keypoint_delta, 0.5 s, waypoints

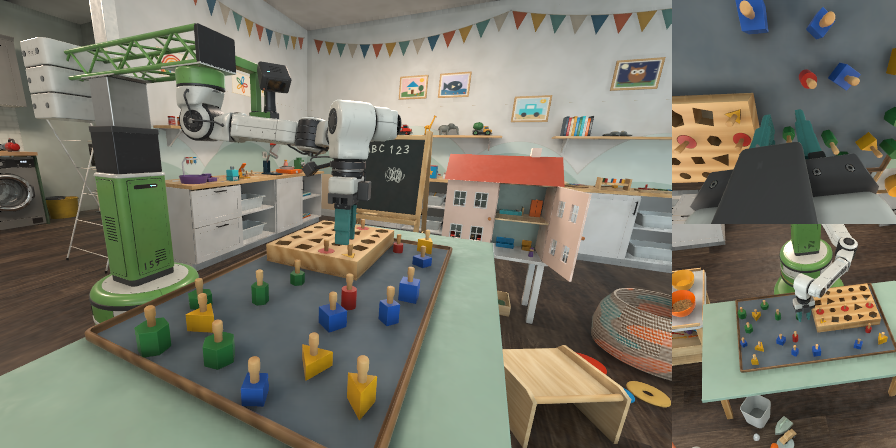R 24 174 598, 0 100 0, -30 0 -95, 32. Base. Camera 1050, 1 24 97, 100 -3 0

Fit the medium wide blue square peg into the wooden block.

R479515376519500490482500510 B500500500
